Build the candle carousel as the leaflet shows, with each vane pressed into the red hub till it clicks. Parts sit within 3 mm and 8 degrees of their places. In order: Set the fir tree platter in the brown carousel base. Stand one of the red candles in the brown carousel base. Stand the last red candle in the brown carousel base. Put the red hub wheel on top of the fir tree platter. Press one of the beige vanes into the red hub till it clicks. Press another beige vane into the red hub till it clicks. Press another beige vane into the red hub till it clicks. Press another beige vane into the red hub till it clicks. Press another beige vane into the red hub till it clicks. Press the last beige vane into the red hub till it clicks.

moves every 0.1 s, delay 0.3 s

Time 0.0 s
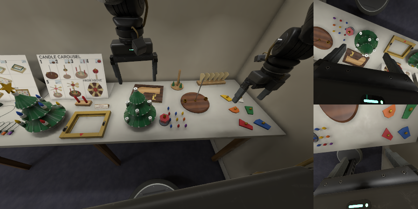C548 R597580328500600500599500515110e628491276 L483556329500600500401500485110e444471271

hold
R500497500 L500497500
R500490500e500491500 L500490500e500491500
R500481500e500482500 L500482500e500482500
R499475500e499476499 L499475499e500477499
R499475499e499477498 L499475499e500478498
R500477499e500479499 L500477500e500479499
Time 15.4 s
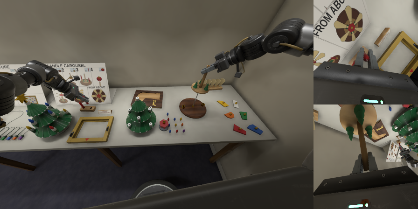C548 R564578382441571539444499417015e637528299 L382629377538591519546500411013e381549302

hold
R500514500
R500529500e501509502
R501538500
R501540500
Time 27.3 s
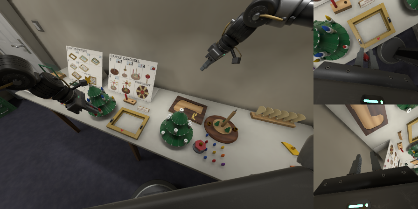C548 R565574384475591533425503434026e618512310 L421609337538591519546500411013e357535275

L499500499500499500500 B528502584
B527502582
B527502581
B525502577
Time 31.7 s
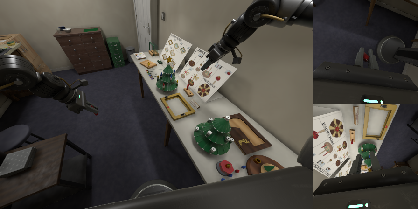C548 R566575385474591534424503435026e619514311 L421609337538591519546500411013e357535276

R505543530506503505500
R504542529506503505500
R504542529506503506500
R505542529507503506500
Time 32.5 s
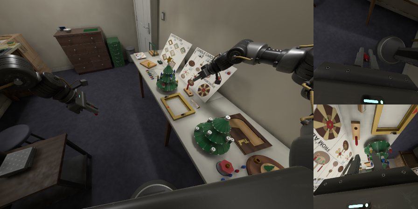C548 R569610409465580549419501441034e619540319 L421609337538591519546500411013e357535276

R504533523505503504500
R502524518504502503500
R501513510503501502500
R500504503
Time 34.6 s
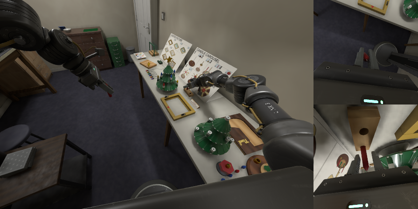C548 R564642433462571559416500446026e594569332 L451576342537591519546500411013e378513289

hold
hold
R500497500
R500485500
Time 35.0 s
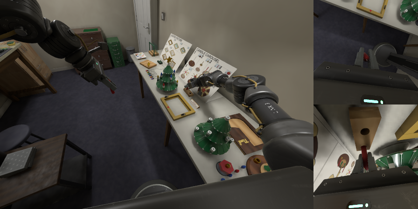C548 R565642433462571559416500446013e594569332 L453574342538591519546500411013e379512289

R500469499
R497456497
R493450494
R487448489
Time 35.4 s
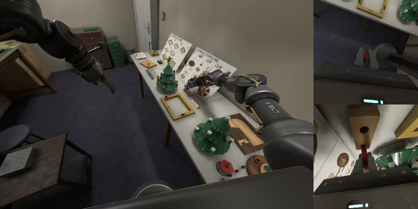C548 R564638433462571559416500446013e597564331 L453574342538591519546500411013e379512289

R482449484
R479451482
R478452481
R476451481e505467493
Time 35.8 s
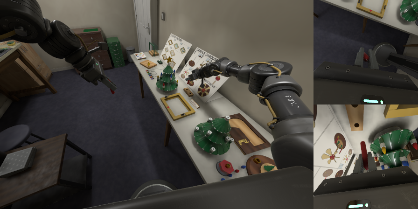C548 R560617430462571560416500446013e604549329 L453574342538591519546500411013e379512289

R475453480e502467493
R473456477
R470459475
R467465472
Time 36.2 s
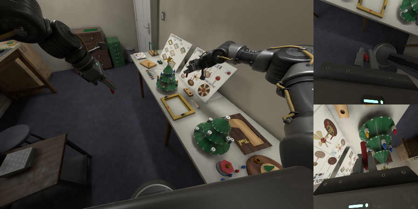C548 R551597422462570560416500446013e607535326 L453574342538591519546500411013e379512289

R463469469
R461476467
R459481466
R458487465e482481501
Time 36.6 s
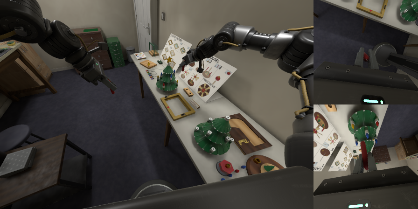C548 R538580411462571560416500446013e606525324 L453574342538591519546500411013e379512289

R457491465
R456495463
R456497463
R457500464
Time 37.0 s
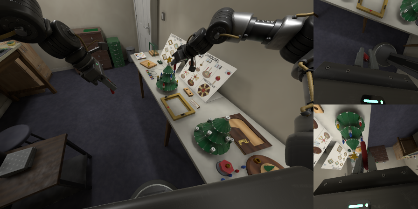C548 R520573396462571560416500446013e599517324 L453574342538591519546500411013e379512289

R457500464
R458500464e460484502
R460500466e460484500
R467500471e465487499
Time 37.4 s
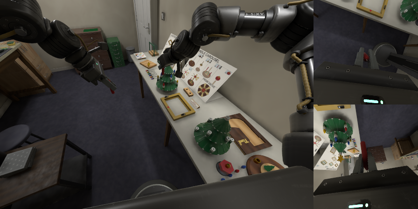C548 R502572380462571559416500446013e585512327 L453574342538591519546500411013e379512289

R476499480
R487500489
hold
hold
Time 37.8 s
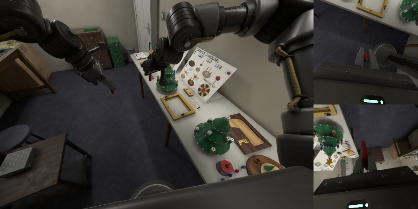C548 R486572367462571560416500446013e571507326 L453574342538591519546500411013e379512289

hold
hold
B500500496
B500500489
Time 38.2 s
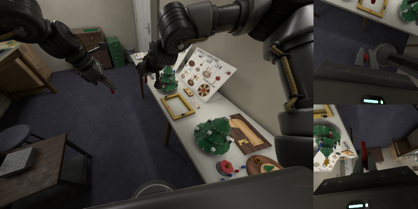C548 R484572366462571559416500446013e569507326 L453574342538591519546500411013e378512289

B500500480
B500500472
R503500500 B500500464
L502500500 B500500457
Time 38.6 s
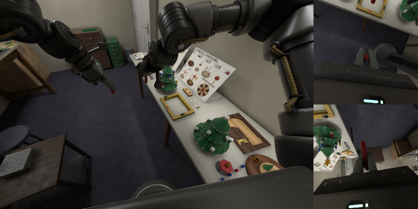C548 R484572366462571559416500446013e571507326 L453574342538591519546500411013e380512290

B500500451
R501499500 B500500444
L501499500 B500500438
B500500433
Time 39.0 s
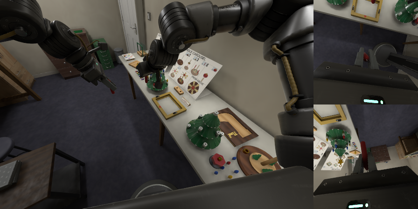C548 R485572366462571559416500446013e572507325 L453574342538591519546500411013e380512291

B500500428
L501500500 B500500424
R501500499 B500500421
B500500419
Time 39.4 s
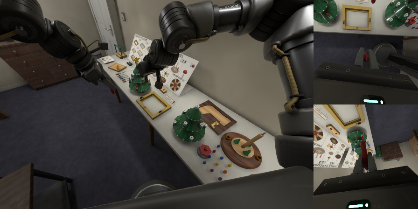C548 R485572366462571559416500446013e573507324 L453574342538591519546500411013e381512292

B500500417
B500500416
B500500416
B500500417
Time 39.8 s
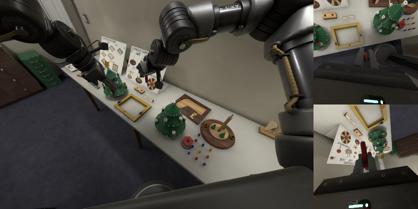C548 R485572366462571559416500446013e574507324 L454574342538591519546500411013e381512293

B500500417
B500500420
B500500423
B500500426
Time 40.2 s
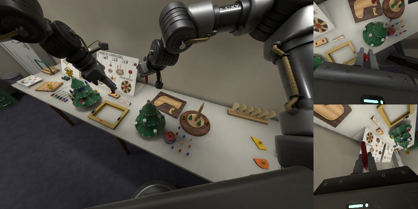C548 R485572366462571559416500446013e574507324 L453574342538591519546500411013e381512293

B500500430
B500500436
B500500441
B500500449
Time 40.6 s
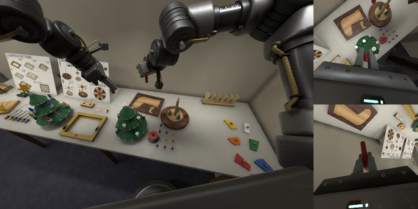C548 R485572366461571559416500446013e573507324 L453574342538591519546500411013e381512292

B500500455
R498500500 B500500461
L499499499 B500500469
B500500477
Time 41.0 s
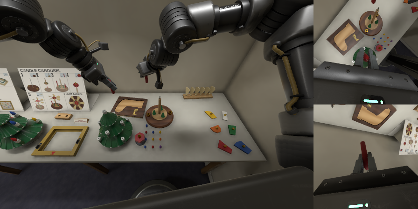C548 R485572366461571559416500446013e572507325 L453574342538591519546500411013e380512291

R499499499 L498500499 B500500485
R498499499 B500500493
hold
hold
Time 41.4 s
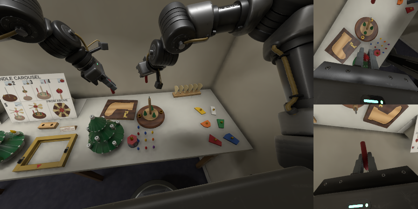C548 R484572366461571559416500446013e570507326 L453574342538591519546500411013e379512289

hold
hold
L504514504500502500500
L506529509500503500500
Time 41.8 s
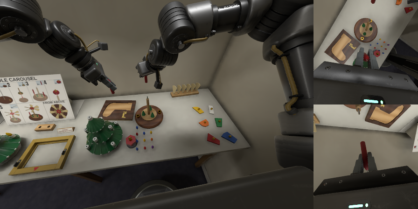C548 R484572366462571559416500446013e570507326 L453574342538591519546500411013e379512289

L508541513500504500500
L509545515500505500500
L510548515500506500500
L510547514500506500500
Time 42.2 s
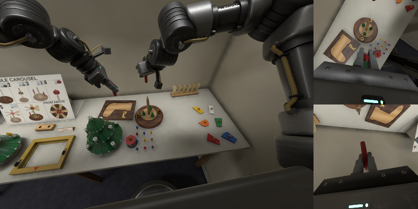C548 R484572366462571559416500446013e569507327 L455582344538591518543499410013e380518294

L510547514501506500500
L509547514501505500500e514526516
L509546515501505500500
L509543514500505500500
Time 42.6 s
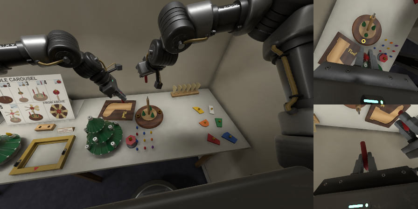C548 R484572366462571559416500446013e570507326 L459602351540591514535499406013e385531302

L508537511500504500500
L505528508501503500500
L503515504501502500500
L501504501
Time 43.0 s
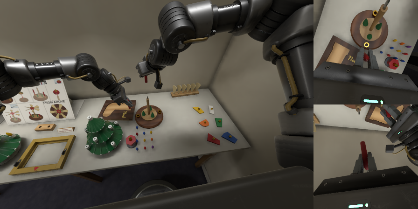C548 R484572366462571559416500446013e570507326 L463621357540591511528499404013e392541308

hold
hold
hold
hold
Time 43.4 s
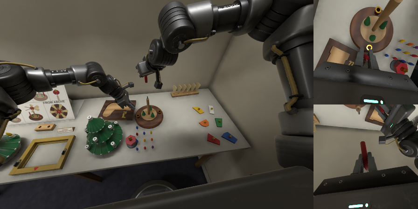C548 R484572366462571559416500446013e570507326 L464627358541591511525500403013e394544309

hold
L509506497
L518513494
L520516493
L516514495
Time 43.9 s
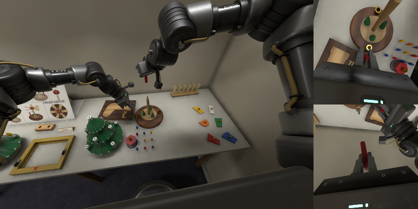C548 R484572366462571559416500446013e570507326 L465628358541591511526500403013e394545309

L508513497
L502513499
L500513499
L500512499
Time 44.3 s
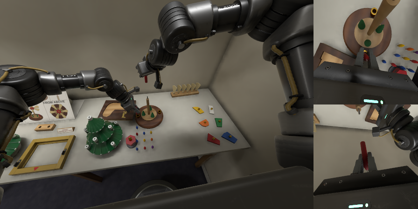C548 R484572366462571559416500446013e569507326 L472634356541591511525500403013e398549311

L500512500
L500512500
L500509500
hold
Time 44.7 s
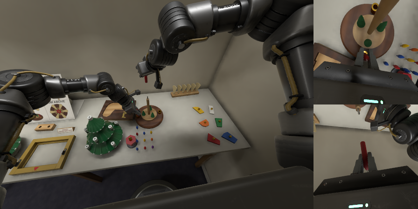C548 R484572366462571559416500446013e570507326 L472639356541591510525500403013e399553312

hold
L500503500500500500500
hold
hold
R511500493 L500503500500500500513
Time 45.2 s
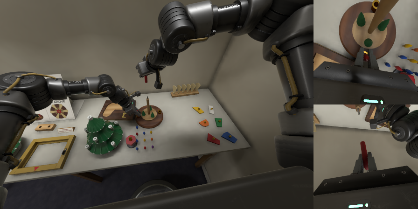C548 R484572366462571559416500446013e570507327 L472641356541591511525500403013e399554312

R523502485500501500500
R530515481
R529530482500501500500
R522543486500501500500
R514550491500502499500e497525513 L499498500
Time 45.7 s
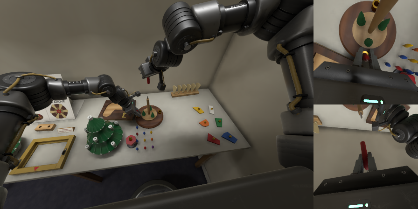C548 R490573362462570560416500446013e576507326 L472641356541591511525500403026e399554312

R509554494 L494488499
R506554495500501500500 L489475497500500500540
R506553495500501500500 L486463494500501501540
R506553495500501500500 L485456490500503502540
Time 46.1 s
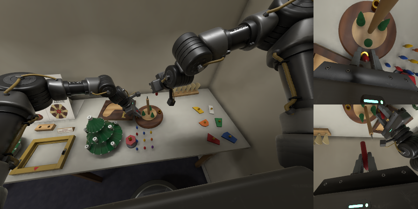C548 R499592356463571561415500448013e576518331 L471641355541591511525500403026e397553311

R505550496500501500500e496542510 L488457483500508506538
R505549497500501500500e501542507 L492463474500512509500
R505539497500501500500 L494476465500514510500e504465495
R504529498 L494486458500514511500e504472495
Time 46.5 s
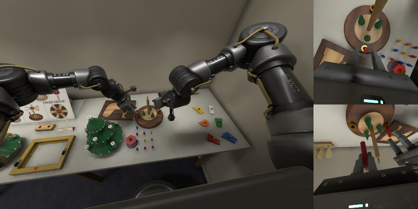C548 R501615354464571561414500449013e575537336 L465625352539591510523501403051e392540308

R502515498 L494494454500514511500e506480497
L493501452499515511500e508485499
L493508455499515511500
L494514459500514511500
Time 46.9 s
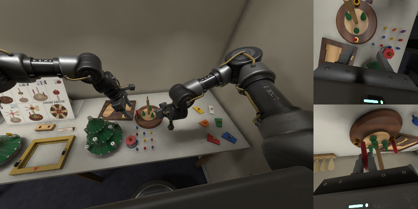C548 R503630353465571561413500450013e576548337 L463615337526596504503504400068e393528305

L495523468500514511500
L496530476500513510500
L496530483499511508500
L497524489500508506500
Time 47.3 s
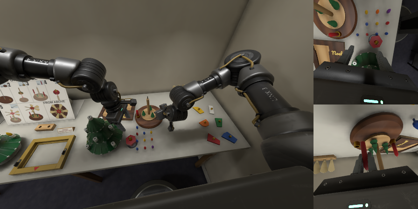C548 R503630353465571561413500450013e577548338 L460620319511599501481503402068e399526308

L498513495
L500504498500501501500
hold
hold
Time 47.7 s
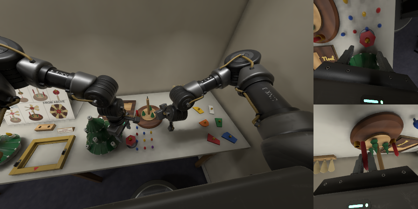C548 R503630353465571561413500450013e577548337 L459631312500600500467500406068e405532312

hold
R500501515 L502508500500498500500
R500502528 L504517500500496500500
R501502534 L504524500
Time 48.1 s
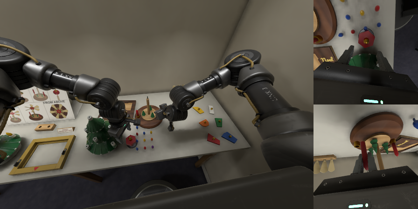C548 R503630353465571561413500450013e577548337 L459631312500600500467500406068e406532312

R501503531 L502527500e505519505
R500507519 L500525500
R500510507 L499522499
R500513501 L500513499
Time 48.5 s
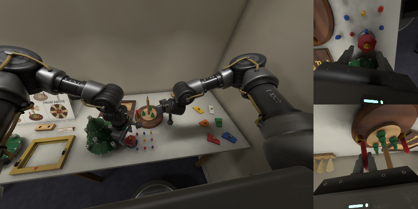C548 R503631366465571561413500450013e583551336 L460640312500600499470499405068e408539314

R500514500 L500504500501500500460
R500514500 L500500500500500500460
R500514499 L500500500500500500460
R500510499e498504500 L500500500500500500460
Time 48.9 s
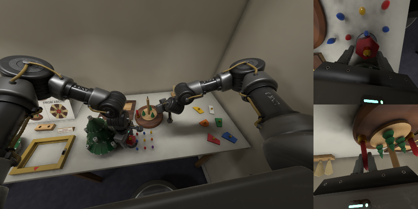C548 R503636368465571561413500450013e584556336 L460646312500600500470500405068e409544315

L500500500500500500490
L500500500500500500490
L500500501500500500490
L500500501
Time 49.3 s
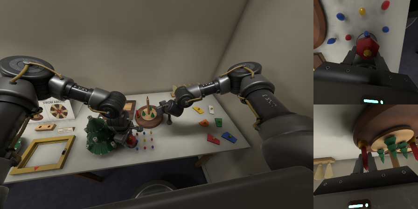C548 R503639368465570562413500450013e584558336 L460647313500600500470500405051e409544315

L500498501
L500487500
L500475500
L500472501
L500475501
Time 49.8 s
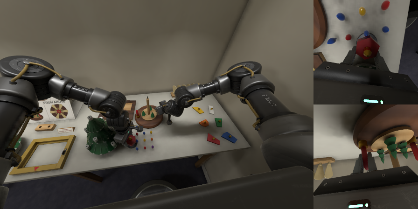C548 R503639368465570562413500450013e584558336 L460644312500600500470500405051e409543315

L500486500
hold
L500500501
L500500501
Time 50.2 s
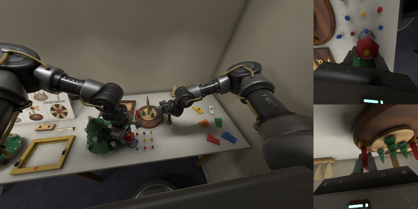C548 R503639368465570562413500450013e584558336 L460635313500600500470500405051e407535313

hold
hold
R500505500499500500513 L500486501
L500471501
L500460500
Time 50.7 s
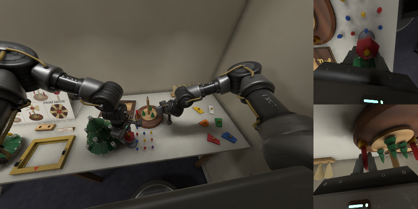C548 R503639368465570562413500450013e584558336 L460635313500600500470500405051e407535313

L500456500e496461486
R500500500 L500452500
R501497497 L500451500
R504489491 L500453499
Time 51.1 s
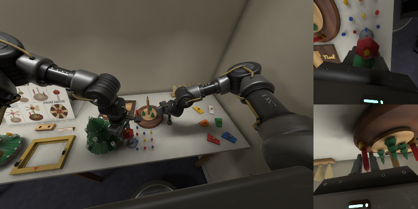C548 R503640368465571561413500450026e584559336 L460622312500600500470500405051e406522309

R508480485 L500457500
R513469482500502500500 L500463500
R516462482500505500500 L500472500
R515459494500510499500e482455501 L500485500
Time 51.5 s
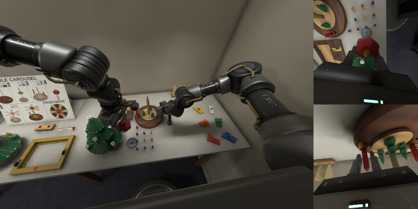C548 R504637366465571561413500450026e586555336 L460602312500600500470500405051e403507301

R513460507500514499500e473450500
R513463517500517499500
R514468521500519499500
R518475524500519499500
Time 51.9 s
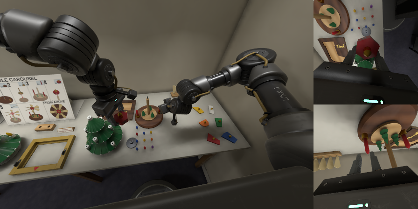C548 R510621361471571564409500459026e581538336 L460592313500600500470500405051e402503298

R521482527500518500500e489477495
R523490531500518500500e491480495
R523495533500517500500e493491498
R519499528500514499500e496499500
